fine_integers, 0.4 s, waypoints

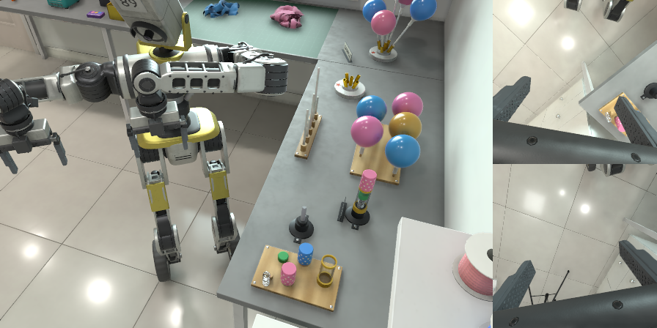R 282 -370 319, 0 0 -100, 0 100 0, 110. L 337 -60 351, 0 0 -100, 0 100 0, 110. Base. Camera 1122 -33 1030, -69 17 -70, 25 97 -1
28187,-37049,31886,0,31409,5,11000,33653,-6011,35117,3,-31408,-5,11000,0,0,0

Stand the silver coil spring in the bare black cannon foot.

28197,-37003,31869,0,31416,-6,11000,33629,-6041,35122,1,-31415,8,11000,4162,-357,-1558
